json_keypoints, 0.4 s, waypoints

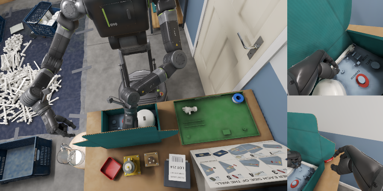R 569 -284 1060, 15 59 -79, 98 3 20, 5, tips 15 38 124, 21 80 126, 5 36 72, -9 33 67, -20 34 62. L 572 -39 916, 5 -1 -100, -97 25 -5, 0, tips 15 -39 124, 17 -52 126, 6 -44 67, -10 -41 60, -21 -40 54. Base. Camera 790 110 1776, -43 -6 -90, 10 99 -11
{"right": {"points": [551.4, -354.8, 1155.1, 557.3, -284.5, 1057.3, 581.5, -283.8, 1062.3], "thumb": [15.2, 38.0, 124.4], "index": [21.4, 79.7, 125.7], "middle": [5.3, 35.6, 72.2], "ring": [-9.3, 32.8, 67.0], "little": [-19.6, 33.5, 62.5]}, "left": {"points": [566.2, -38.2, 1035.7, 562.5, -36.9, 915.3, 581.8, -41.9, 916.3], "thumb": [15.4, -39.0, 124.2], "index": [16.6, -51.7, 125.6], "middle": [6.2, -44.3, 67.1], "ring": [-10.1, -41.5, 59.8], "little": [-21.2, -40.1, 54.0]}, "base": [0.0, 0.0, 0.000]}

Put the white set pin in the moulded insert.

{"right": {"points": [551.4, -354.1, 1155.6, 557.2, -283.9, 1057.7, 581.4, -283.2, 1062.7], "thumb": [15.2, 38.2, 124.3], "index": [21.5, 79.6, 126.3], "middle": [5.3, 35.3, 72.5], "ring": [-8.8, 32.3, 67.9], "little": [-18.2, 33.5, 62.7]}, "left": {"points": [565.6, -38.1, 1017.4, 562.2, -37.2, 897.0, 581.6, -42.2, 898.1], "thumb": [16.3, -43.4, 123.4], "index": [17.5, -46.8, 123.7], "middle": [6.2, -44.3, 67.0], "ring": [-10.0, -41.2, 59.3], "little": [-20.7, -40.9, 53.9]}, "base": [0.0, 0.1, 0.000]}
